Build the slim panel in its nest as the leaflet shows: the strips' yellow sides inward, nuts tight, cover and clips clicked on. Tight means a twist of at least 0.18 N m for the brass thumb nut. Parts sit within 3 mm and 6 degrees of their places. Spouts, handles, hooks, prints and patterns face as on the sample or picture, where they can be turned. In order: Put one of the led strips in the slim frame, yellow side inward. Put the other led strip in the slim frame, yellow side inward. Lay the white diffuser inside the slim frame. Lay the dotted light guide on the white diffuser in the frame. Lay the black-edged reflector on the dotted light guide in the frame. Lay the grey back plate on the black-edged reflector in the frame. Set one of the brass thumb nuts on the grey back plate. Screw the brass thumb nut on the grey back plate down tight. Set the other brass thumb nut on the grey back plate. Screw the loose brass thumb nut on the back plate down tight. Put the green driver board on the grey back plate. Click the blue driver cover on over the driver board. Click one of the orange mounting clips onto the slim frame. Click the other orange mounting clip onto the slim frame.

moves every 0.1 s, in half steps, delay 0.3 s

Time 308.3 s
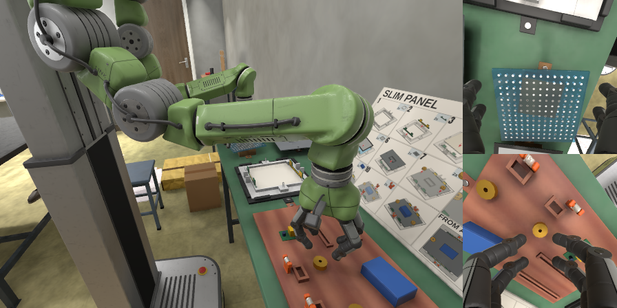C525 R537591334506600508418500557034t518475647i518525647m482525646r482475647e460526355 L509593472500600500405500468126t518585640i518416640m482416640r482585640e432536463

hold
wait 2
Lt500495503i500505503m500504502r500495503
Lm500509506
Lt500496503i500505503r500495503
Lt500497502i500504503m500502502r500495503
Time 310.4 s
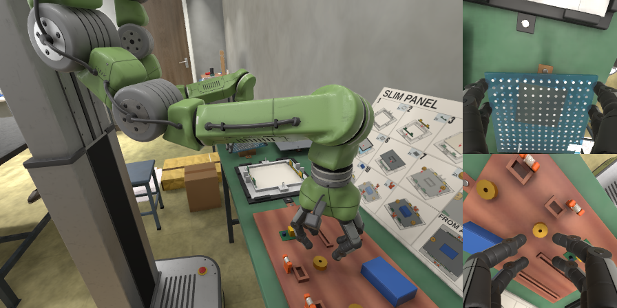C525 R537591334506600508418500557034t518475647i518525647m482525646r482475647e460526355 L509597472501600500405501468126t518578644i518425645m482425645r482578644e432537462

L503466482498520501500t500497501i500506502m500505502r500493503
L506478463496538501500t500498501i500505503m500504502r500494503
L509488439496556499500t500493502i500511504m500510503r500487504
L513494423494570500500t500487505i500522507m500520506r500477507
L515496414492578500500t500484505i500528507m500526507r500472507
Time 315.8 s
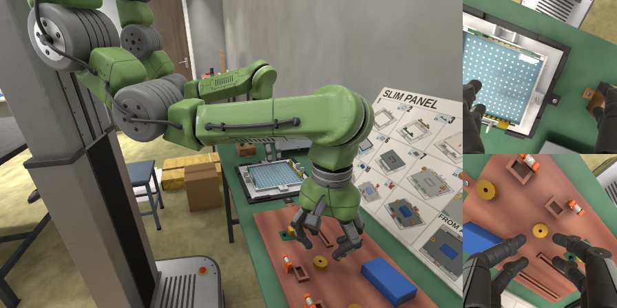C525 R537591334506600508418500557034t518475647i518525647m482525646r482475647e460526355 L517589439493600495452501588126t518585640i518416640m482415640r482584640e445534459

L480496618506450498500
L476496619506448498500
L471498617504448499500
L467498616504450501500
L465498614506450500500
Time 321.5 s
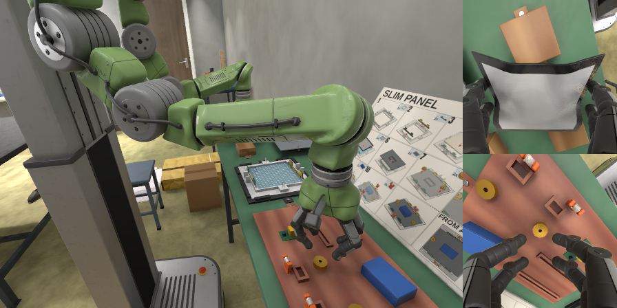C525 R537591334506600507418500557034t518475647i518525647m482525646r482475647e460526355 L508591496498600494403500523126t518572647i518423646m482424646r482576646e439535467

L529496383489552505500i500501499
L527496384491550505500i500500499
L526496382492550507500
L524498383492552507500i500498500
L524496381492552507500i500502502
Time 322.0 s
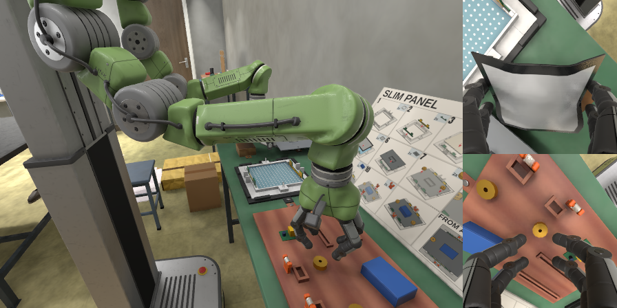C525 R537591334506600507418500557034t518475647i518525647m482525646r482475647e460526355 L517591462489599489427499568126t518572647i518424645m482424646r482576646e446534464

L524496383494550508500i500505504
L524498391496548507500i500503502
L519504407495542506500i500501500
L512512434497530503500i500499499
L505522467498516501500i500498499
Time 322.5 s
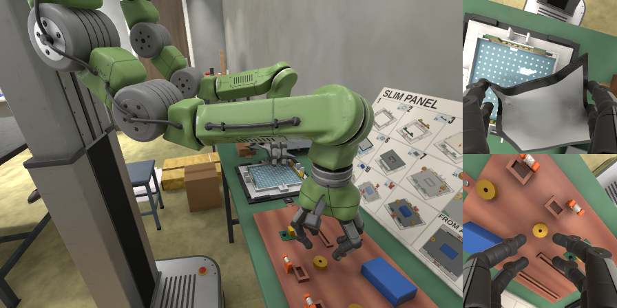C525 R537591334506600507418500557034t518475647i518525647m482525646r482475647e460526355 L523590433479597492461499592126t518572647i518423646m482424646r482576646e461529455

L500522494
L499510502
hold
L499498502498500501500
hold
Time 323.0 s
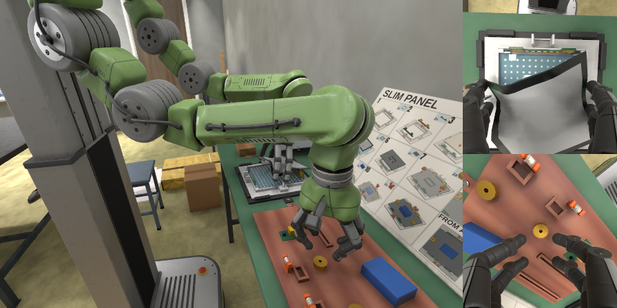C525 R537591334506600508418500557034t518475647i518525647m482525646r482475647e460526355 L526595419474596496484500599126t518572647i518422645m482424646r482576646e470524447

hold
L494498500500508500500
L487498500500516500500
L484498501500518500500
L479498500500520500500
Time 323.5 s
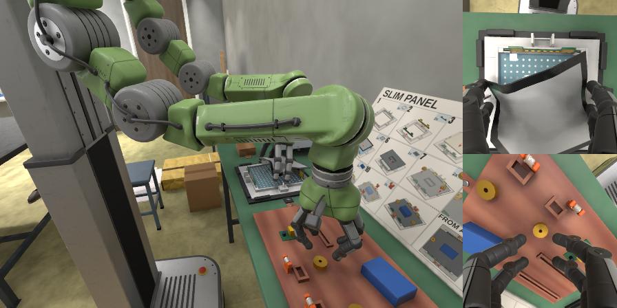C525 R537591334506600508418500557034t518475647i518525647m482525646r482475647e460526355 L526595419473596495484500599126t518572647i518422645m482424646r482576646e470524447

L470502498501522502500
L463506496499526504500
L457510496500528506500m500502501
L453514495502530506500
L453518495504528507500m500504502
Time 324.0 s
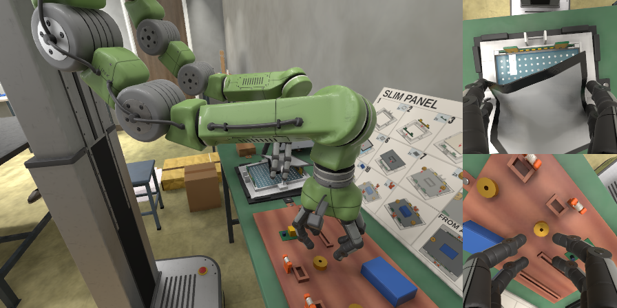C525 R538591334505600507418500557034t518475647i518525647m482525646r482475647e460526355 L526592419476597498496501600126t518572648i518422645m482423645r482576646e469525447

L455522494m500507503
Lm500509504r500499499
Lm500511505r500501498
Lm500512505
Lm500513505r500499500
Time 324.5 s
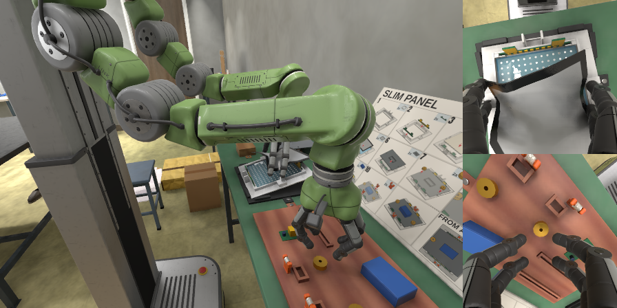C525 R537591334505600507418500557034t518475647i518525647m482525646r482475647e460526355 L526590419478597498502503600126t518571648i518422645m482422645r482577646e467525448

Lm500513505r500497502
Lm500514505r500495503
L460528499507520510500r500493505
L462528499507514510500m500514505
L465528500507512510500m500515505r500491505
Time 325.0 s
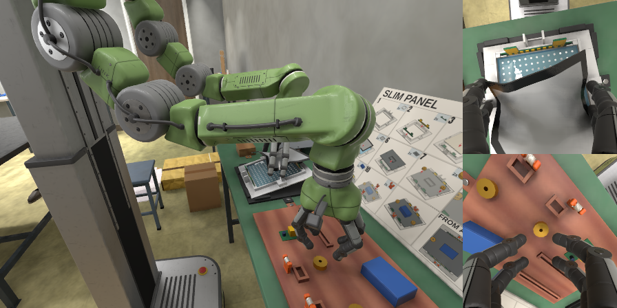C525 R537591334505600507418500557034t518475647i518525647m482525646r482475647e460526355 L526590418478597497501504600126t518572648i518422645m482424646r482578644e466526448

L469524501507510508500
L473522502507510508500m500499500r500507495
L475520501506508507500r500507496
L480516502506506507500r500507496
L483512499504504505500m500502500r500503497
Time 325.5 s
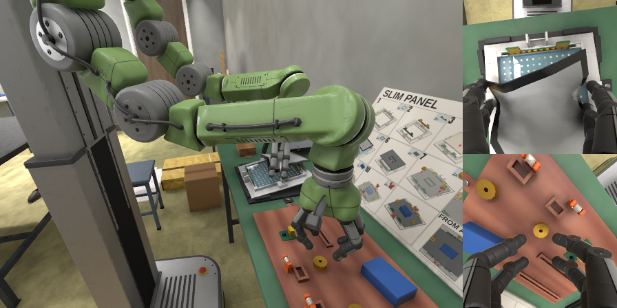C525 R537591334505600508418500557034t518475647i518525647m482525646r482475647e460526355 L526592418476597496496503600126t518571648i518422645m482424646r482572649e467525448

L487510500504502505500m500504501r500499499
L491508498503500503500r500498500
L496506499503500503500m500507502r500497502
L499504502501498502500m500508503r500496503
L501502504500496500500m500508503r500498502
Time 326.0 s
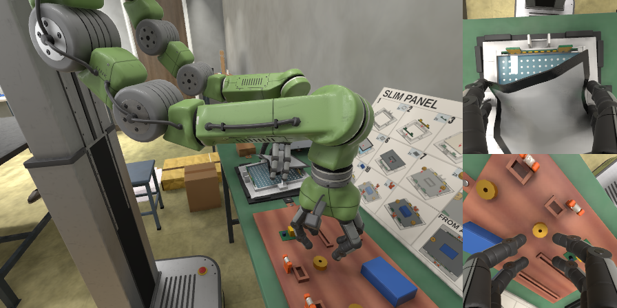C525 R537591334506600508418500557034t518475647i518525647m482525646r482475647e460526355 L525594419474597496489501599126t518572647i518422645m482422645r482577644e468525448

L504500505500494500500m500507503r500500501
L503500503500496500500m500499500r500501499
Lm500495499
L498500501500500500500m500494498
L498498501
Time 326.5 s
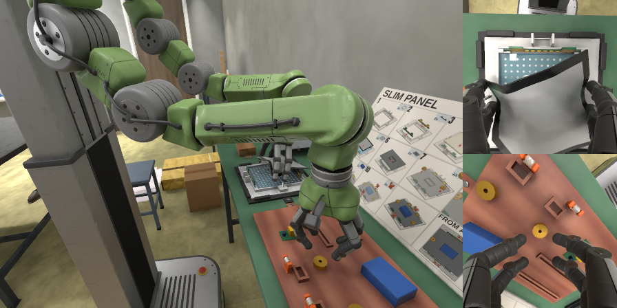C525 R537591334506600508418500557034t518475647i518525647m482525646r482475647e460526355 L526594419474596495484500599126t518571648i518422645m482430648r482576646e470524447

Lr500501500
L499492502
L497488503
L496486501
L494488502500502500500
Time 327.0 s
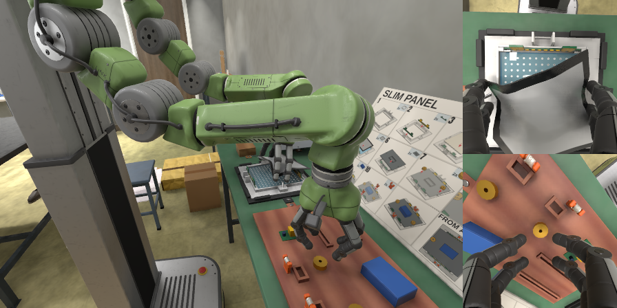C525 R537591334506600508418500557034t518475647i518525647m482525646r482475647e460526355 L526595419474596495484500599126t518571648i518422645m482424646r482576645e470524447

L492492500500508500500r500499500
L490496501500512500500
L489498499500514500500
L488500501500514500500
L488500501500516500500
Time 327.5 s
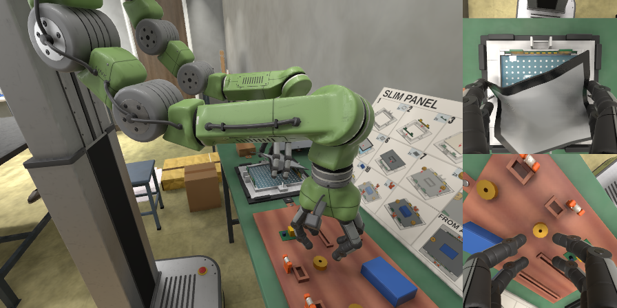C525 R537591334506600508418500557034t518475647i518525647m482525646r482475647e460526355 L525592419474596496487500599126t518572648i518422645m482424646r482576646e469524448

L487500500500516500500
L487498500500514500500
L487498500500514500500
L489500499500514500500
L490500501500514500500
